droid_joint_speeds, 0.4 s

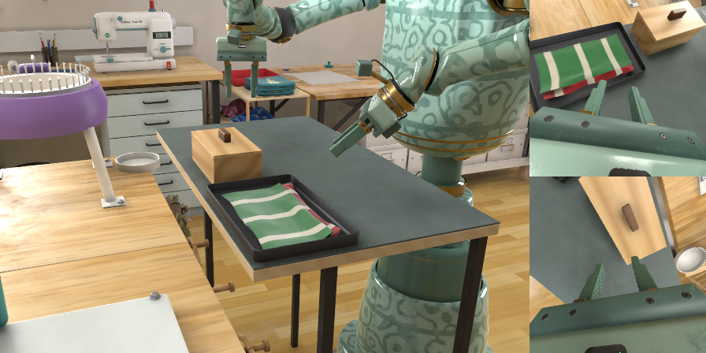R joints 68 22 -58 89 117 -140 35, 500 -119 171, 2 0 -100, 96 -27 2, 45. L joints 87 68 -117 135 32 -47 -103, 408 192 123, 58 -40 -71, -57 -82 -1, 39. Torso joints 413. Base. Camera 884 1049 427, -33 -87 -35, -94 35 1

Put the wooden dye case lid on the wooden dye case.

[0.10, 0.39, -0.18, 0.49, 0.24, 0.12, 0.59, 0.59, 0.00, 0.00, 0.00, 0.00, 0.00, 0.00, 0.00, 0.65, 0.000, 0.000, 0.000, 0.000]
